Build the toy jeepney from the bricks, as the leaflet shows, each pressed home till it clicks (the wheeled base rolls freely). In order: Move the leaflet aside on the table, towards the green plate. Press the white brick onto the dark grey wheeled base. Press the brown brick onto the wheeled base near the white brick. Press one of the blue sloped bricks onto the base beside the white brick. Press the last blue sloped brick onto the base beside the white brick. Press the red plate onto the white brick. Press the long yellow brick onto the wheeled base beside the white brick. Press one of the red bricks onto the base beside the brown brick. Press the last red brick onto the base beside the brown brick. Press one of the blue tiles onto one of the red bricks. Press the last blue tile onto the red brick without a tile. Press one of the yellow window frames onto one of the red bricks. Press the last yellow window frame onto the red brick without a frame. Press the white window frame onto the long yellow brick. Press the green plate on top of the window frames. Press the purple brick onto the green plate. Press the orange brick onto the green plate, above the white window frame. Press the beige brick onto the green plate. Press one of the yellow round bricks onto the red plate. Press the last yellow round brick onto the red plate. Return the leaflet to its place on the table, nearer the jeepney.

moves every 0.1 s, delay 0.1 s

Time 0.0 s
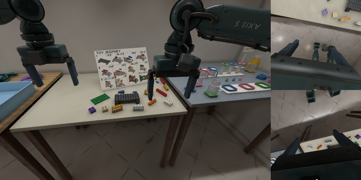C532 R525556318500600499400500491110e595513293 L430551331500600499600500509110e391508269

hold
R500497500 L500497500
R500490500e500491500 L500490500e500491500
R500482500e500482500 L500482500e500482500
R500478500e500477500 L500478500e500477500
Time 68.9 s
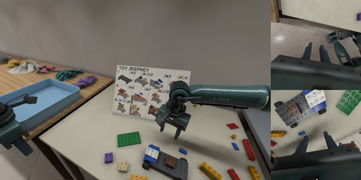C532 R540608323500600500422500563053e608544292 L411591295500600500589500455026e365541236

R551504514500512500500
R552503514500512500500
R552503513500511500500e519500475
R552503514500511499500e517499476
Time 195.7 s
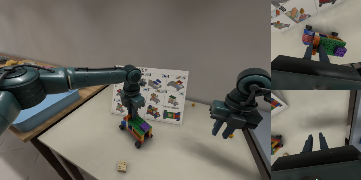C532 R575591310500600500591500459022e630545259 L496600340499600501566501425021e433535302

L525500470e511494500
L526500469e514493500
L526500468e516494500
L526500469
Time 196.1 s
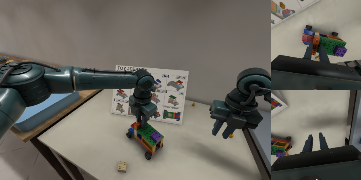C532 R575591310500600500591500459022e630544259 L507600327499600502566502425021e438532302

L525500471
L522500474
L520500476
L517500480
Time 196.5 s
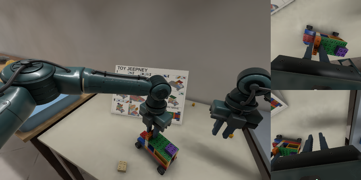C532 R575591310500600500591500459022e630544259 L517600316499600502566502425021e445532301

L514500483
L511500487
L509500490
L506500494
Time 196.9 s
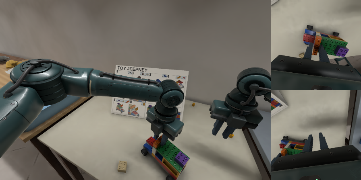C532 R575591310500600500591500459022e630544259 L522600310500600502566501425021e449532301

L503500497
L501500498
hold
hold
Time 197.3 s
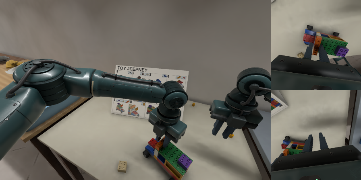C532 R575591310500600500591500459022e630544259 L523600309500600501566501425021e450532301

hold
L500483501e500489498
L497468500500498501500e497481496
L485469496500491501500e485480496
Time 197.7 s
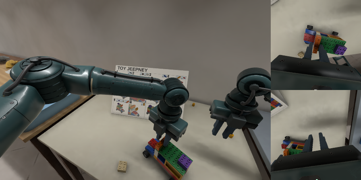C532 R575591310500600500591500459022e630545259 L523593309499600502567502426021e449528300

L471482492499484500529e470484497
L459497490499480499500
L454510487499479500500
L453517487499479500500
